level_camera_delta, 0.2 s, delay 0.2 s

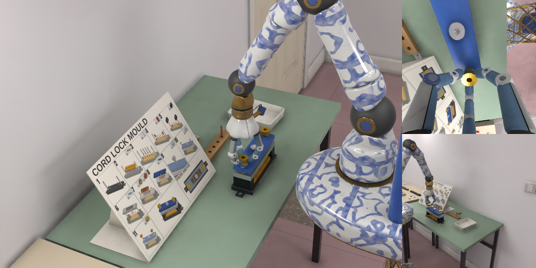R 67 1086 1423, 1 100 0, 33 0 -95, 25, tips 0 -20 146, 17 10 146, -18 12 146. Base. Camera 1209, -3 57 82, 100 5 0

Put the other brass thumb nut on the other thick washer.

R503501500500500500485t500511495i482493491m518489490 B500500500
